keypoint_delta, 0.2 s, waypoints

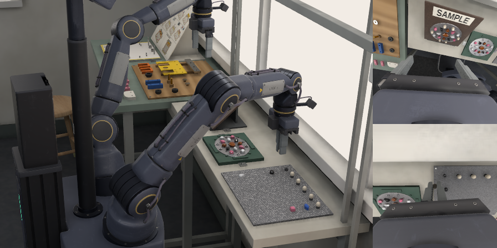R 298 797 1590, 0 100 0, 32 0 -95, 10. L 59 598 1988, 0 100 0, 37 0 -93, 110. Base. Camera 857, 0 41 91, 100 -1 0

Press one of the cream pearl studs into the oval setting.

R472497544502499490496499509 L500500500 B500500500
